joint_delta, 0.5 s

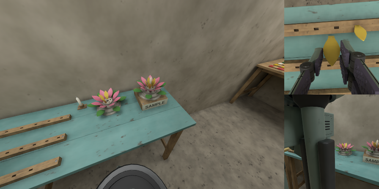R joints -105 112 92 68 68 96 -147, 448 566 971, 0 0 -100, -4 100 0, 28. Torso joints 610. Base. Camera 238 -20 1349, 74 -18 -65, -24 -97 0

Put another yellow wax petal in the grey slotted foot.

R513489367651509565614499 T499 B500500500
